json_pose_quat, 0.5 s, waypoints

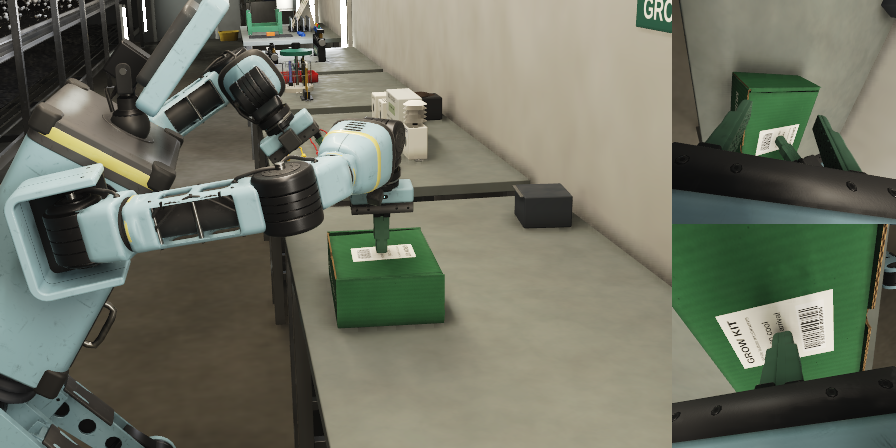R 577 -61 102, 1 13 -99, -100 5 0, 0. L 481 92 204, 58 -4 -82, 82 -5 58, 70. Base. Camera 326 -1678 635, 10 95 -29, 99 -11 -3
{"right": {"position": [0.577, -0.061, 0.102], "rotation": [0.049, -0.687, 0.724, 0.045], "gripper": 0.000}, "left": {"position": [0.481, 0.092, 0.204], "rotation": [0.223, 0.695, 0.653, 0.205], "gripper": 0.070}, "base": [0.000, 0.000, 0.000]}

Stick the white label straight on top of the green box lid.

{"right": {"position": [0.544, -0.059, 0.110]}, "left": {"position": [0.482, 0.092, 0.204], "rotation": [0.223, 0.694, 0.653, 0.205]}}
